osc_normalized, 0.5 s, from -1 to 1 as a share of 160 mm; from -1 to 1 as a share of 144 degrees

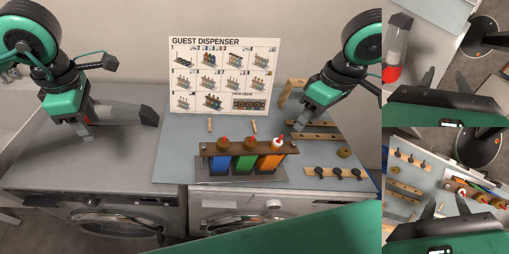R 373 -366 231, 0 1 -100, -35 94 1, 50. L 442 158 252, 0 0 -100, -100 -3 0, 54. Base. Camera 130 -17 568, 64 -13 -76, -20 -98 0

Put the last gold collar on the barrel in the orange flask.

[-0.041, -0.656, -0.247, 0.001, 0.000, 0.254, 0.09, -0.001, -0.003, 0.001, 0.000, 0.000, 0.000, 0.02, 0.000, 0.000, 0.000]
